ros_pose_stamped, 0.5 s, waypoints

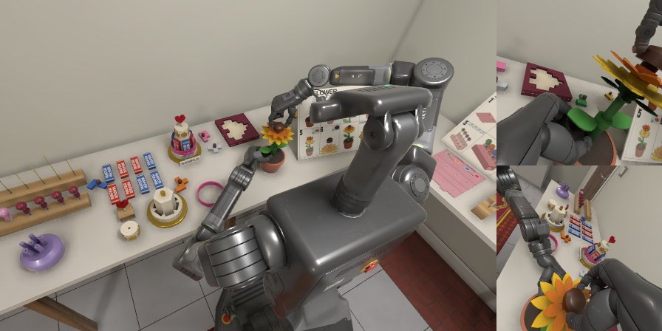R 463 -164 238, 0 0 -100, 31 95 0, 23, tips 14 21 124, 14 73 125, 6 44 63, -10 43 56, -22 42 51. L 464 -142 79, 4 -90 -42, -100 -3 -3, 2, tips 19 -34 124, 18 -59 124, 7 -43 74, -10 -41 65, -21 -40 59. Base. Camera -138 312 886, 55 -34 -76, -43 -90 8
right_pose: {position: {x: 0.4626, y: -0.1644, z: 0.2382}, orientation: {x: -0.157, y: -0.988, z: -0.001, w: 0.002}}
right_gripper: {position: 0.0230}
right_thumb: {thumb_x: 0.0140, thumb_y: 0.0208, thumb_z: 0.1243}
right_index: {index_x: 0.0145, index_y: 0.0731, index_z: 0.1254}
right_middle: {middle_x: 0.0062, middle_y: 0.0444, middle_z: 0.0630}
right_ring: {ring_x: -0.0099, ring_y: 0.0434, ring_z: 0.0556}
right_little: {little_x: -0.0218, little_y: 0.0415, little_z: 0.0509}
left_pose: {position: {x: 0.4640, y: -0.1422, z: 0.0787}, orientation: {x: 0.600, y: -0.593, z: 0.395, w: 0.363}}
left_gripper: {position: 0.0021}
left_thumb: {thumb_x: 0.0195, thumb_y: -0.0340, thumb_z: 0.1235}
left_index: {index_x: 0.0178, index_y: -0.0587, index_z: 0.1240}
left_middle: {middle_x: 0.0066, middle_y: -0.0434, middle_z: 0.0735}
left_ring: {ring_x: -0.0096, ring_y: -0.0407, ring_z: 0.0650}
left_little: {little_x: -0.0214, little_y: -0.0396, little_z: 0.0588}
base: {forward: 0.0000, left: 0.0000, turn_left: 0.000}

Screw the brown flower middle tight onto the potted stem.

right_pose: {position: {x: 0.4638, y: -0.1651, z: 0.2378}, orientation: {x: 0.241, y: -0.971, z: 0.001, w: 0.001}}
right_gripper: {position: 0.0310}
right_thumb: {thumb_x: 0.0144, thumb_y: 0.0139, thumb_z: 0.1245}
right_index: {index_x: 0.0155, index_y: 0.0788, index_z: 0.1255}
right_middle: {middle_x: 0.0062, middle_y: 0.0434, middle_z: 0.0670}
right_ring: {ring_x: -0.0099, ring_y: 0.0414, ring_z: 0.0596}
right_little: {little_x: -0.0217, little_y: 0.0415, little_z: 0.0529}
left_pose: {position: {x: 0.4621, y: -0.1411, z: 0.0596}, orientation: {x: 0.612, y: -0.594, z: 0.377, w: 0.361}}
left_gripper: {position: 0.0067}
left_thumb: {thumb_x: 0.0154, thumb_y: -0.0316, thumb_z: 0.1239}
left_index: {index_x: 0.0150, index_y: -0.0629, index_z: 0.1252}
left_middle: {middle_x: 0.0066, middle_y: -0.0434, middle_z: 0.0727}
left_ring: {ring_x: -0.0096, ring_y: -0.0407, ring_z: 0.0651}
left_little: {little_x: -0.0210, little_y: -0.0393, little_z: 0.0583}
base: {forward: -0.0001, left: 0.0000, turn_left: 0.000}
